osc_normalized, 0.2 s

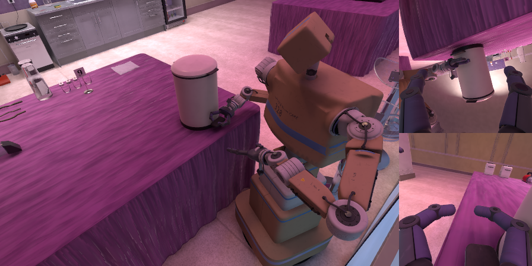R 320 -306 855, 88 48 -4, 48 -87 11, 27, tips 0 -23 130, 0 21 130. L 298 -20 905, 9 -90 -42, 98 1 20, 126, tips 0 74 146, 0 -74 147. Camera 695 650 1654, -22 -73 -64, -93 35 -9

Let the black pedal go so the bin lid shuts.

[-0.002, -0.115, -0.001, 0.004, 0.000, -0.019, 0.48, 0.000, 0.000, 0.000, 0.000, 0.013, -0.001, 0.000, 0.000, 0.000, 0.000, 0.000, 0.000, -1.00, 0.000, 0.000, 0.000, 0.000, 0.000, 0.000]
